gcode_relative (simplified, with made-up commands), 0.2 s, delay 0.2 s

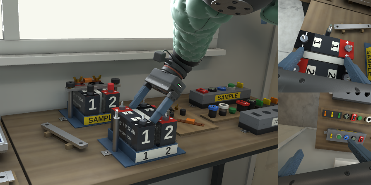R 661 -301 343, 0 0 -100, 0 100 0, 110. L 734 394 106, 22 60 -76, 94 -35 0, 99. Base. Camera 250 1044 400, 59 -76 -29, -78 -63 6

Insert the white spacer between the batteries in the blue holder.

T2 G91 G1 X0.0 Y0.0 Z0.0 A0.0 B0.0 C0.0 S110.0
